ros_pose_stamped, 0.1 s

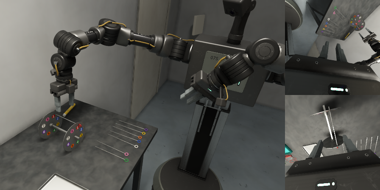R 557 -610 1047, 10 0 -99, -99 6 -10, 65. L 456 -107 1198, -11 -61 -78, 37 -76 54, 24. Camera 1127 -26 1576, -81 -31 -50, -41 91 9
right_pose: {position: {x: 0.5571, y: -0.6099, z: 1.0474}, orientation: {x: -0.685, y: 0.727, z: -0.036, w: 0.036}}
right_gripper: {position: 0.0647}
left_pose: {position: {x: 0.4558, y: -0.1071, z: 1.1981}, orientation: {x: 0.930, y: 0.163, z: -0.115, w: 0.308}}
left_gripper: {position: 0.0235}

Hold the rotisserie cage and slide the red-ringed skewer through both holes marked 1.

right_pose: {position: {x: 0.5523, y: -0.6055, z: 1.0601}, orientation: {x: -0.685, y: 0.727, z: -0.035, w: 0.035}}
right_gripper: {position: 0.0710}
left_pose: {position: {x: 0.4562, y: -0.1073, z: 1.1979}, orientation: {x: 0.930, y: 0.163, z: -0.115, w: 0.308}}
